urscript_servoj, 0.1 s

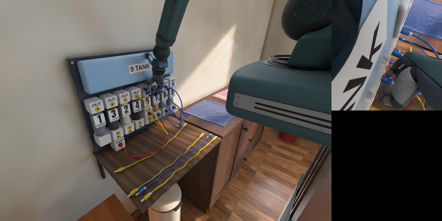R joints 2 50 103 10 105, 635 6 262, 42 56 -71, -5 -77 -64, 8, tips 14 32 106, 17 65 109, 6 44 63. Torso joints 920. Camera 13 476 550, 64 -62 -45, -70 -71 -2
servoj([0.0381, 0.8659, 1.7906, 0.1750, 1.8403])
rq_move(234)
set_thumb([0.014, 0.032, 0.106])
set_index([0.017, 0.065, 0.109])
set_middle([0.006, 0.044, 0.063])
set_torso([0.920])

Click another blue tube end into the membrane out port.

servoj([0.0582, 0.8042, 1.8366, 0.1906, 1.8351])
rq_move(222)
set_thumb([0.017, 0.029, 0.106])
set_index([0.017, 0.066, 0.107])
set_middle([0.006, 0.045, 0.070])
